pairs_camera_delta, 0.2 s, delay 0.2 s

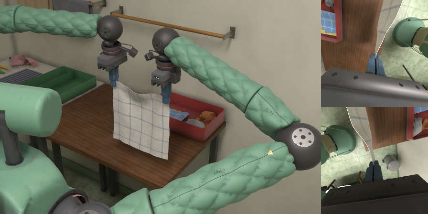R 21 -26 1252, 1 85 52, 56 -44 70, 2. L -170 -90 1362, 1 85 52, -56 44 -71, 2. Camera 903, 2 -88 -48

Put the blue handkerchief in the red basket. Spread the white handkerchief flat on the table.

R: position x=+0 y=+0 z=+0 grip=+1 | L: position x=+0 y=+0 z=+0 grip=+1
